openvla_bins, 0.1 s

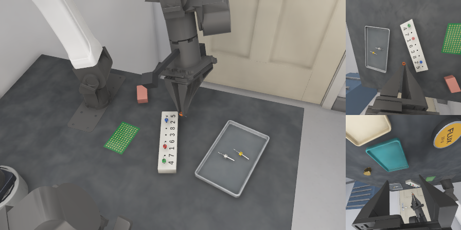R -117 214 473, 34 15 93, -88 -31 37, 75. L 19 -11 658, 18 84 52, -77 -21 60, 7. Camera 579, -5 -64 -77

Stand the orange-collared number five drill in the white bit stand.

128 128 128 128 128 128 255 124 124 133 121 110 124 0
